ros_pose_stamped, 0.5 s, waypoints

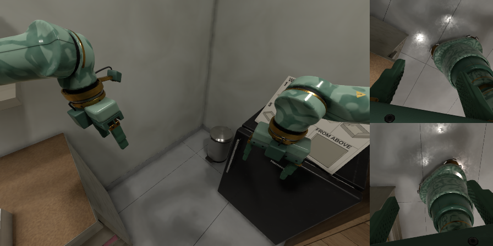R 391 -192 272, 0 0 -100, -51 -86 0, 91. L 379 221 352, 5 -6 -100, -46 -89 3, 69. Base. Head 6 40. Camera 136 9 624, 76 7 -64, 10 -100 0
right_pose: {position: {x: 0.3915, y: -0.1916, z: 0.2724}, orientation: {x: -0.965, y: 0.264, z: -0.002, w: 0.000}}
right_gripper: {position: 0.0911}
left_pose: {position: {x: 0.3788, y: 0.2210, z: 0.3521}, orientation: {x: 0.971, y: -0.235, z: 0.032, w: 0.024}}
left_gripper: {position: 0.0686}
base: {forward: 0.0000, left: 0.0000, turn_left: 0.000}
head: {pan: 0.098, tilt: 0.701}

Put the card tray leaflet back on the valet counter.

right_pose: {position: {x: 0.3923, y: -0.1917, z: 0.2720}, orientation: {x: -0.965, y: 0.264, z: -0.001, w: 0.001}}
left_pose: {position: {x: 0.3796, y: 0.2209, z: 0.3518}, orientation: {x: 0.971, y: -0.235, z: 0.032, w: 0.024}}
base: {forward: 0.0238, left: -0.0004, turn_left: -0.041}
